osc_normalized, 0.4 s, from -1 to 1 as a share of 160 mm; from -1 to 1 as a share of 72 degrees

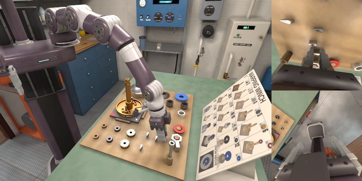R 344 -67 292, 0 0 -100, 0 -100 0, 94. L 575 422 36, 19 15 -97, -63 78 0, 22. Base. Camera 910 112 548, -74 41 -53, 50 87 -3

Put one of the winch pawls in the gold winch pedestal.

[0.000, 0.000, 0.000, 0.000, 0.000, 0.000, -1.00, -0.010, -0.001, 0.067, 0.004, 0.009, -0.014, 0.99, 0.000, 0.000, 0.000]
